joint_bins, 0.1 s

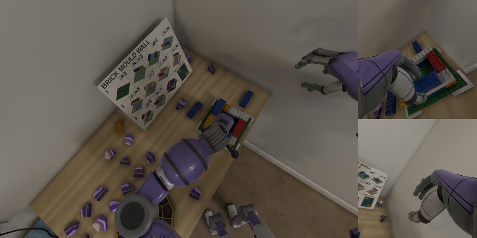R joints 146 58 -85 125 56 -68 66, 541 -139 398, 57 10 -82, 80 15 58, 39, tips 15 20 124, 24 74 125, 6 74 126, -10 40 66. L joints 110 40 -87 107 71 -55 23, 523 28 91, 0 -1 -100, -66 75 -1, 40, tips 15 -18 124, 24 -74 126, 7 -74 126, -10 -41 60. Torso joints 407. Base. Camera 372 238 769, 35 -7 -94, -26 -97 -2

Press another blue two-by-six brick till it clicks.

128 128 128 128 128 128 128 104 128 128 128 128 128 128 128 128 128 128 128 128 127 132 128 132 127 128 128 106 129 128 128 128 128 128 128 128 128 128 128 128 128 128 128 128
